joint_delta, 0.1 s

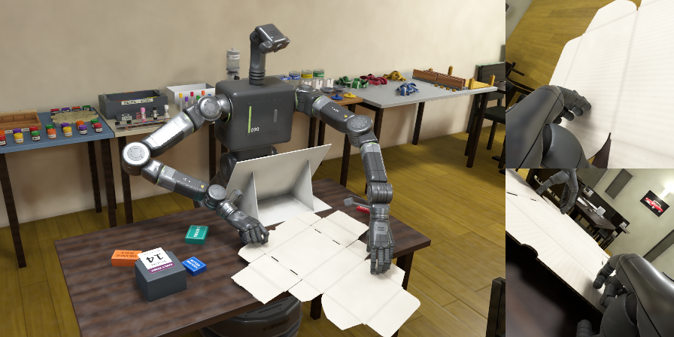R joints 34 68 -72 120 -15 -29 81, 426 -215 16, 37 17 -91, 83 38 40, 27, tips 16 17 106, 16 76 107, 6 44 75, -10 40 67, -21 39 60. L joints 86 9 -117 41 109 -37 -2, 662 87 14, -12 7 -99, -85 51 14, 89, tips 15 5 124, 21 -99 125, 4 -99 125, -12 -99 122, -27 -95 107. Torso joints 269. Base. Camera 1576 -886 885, -80 45 -40, 48 88 3

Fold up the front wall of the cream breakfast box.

R524482492480529503478501t500500500i500500500m500500500r500500500l500500500 L499500500499500499500499t500500500i500501500m500500500r500500500l499497499 B500500500
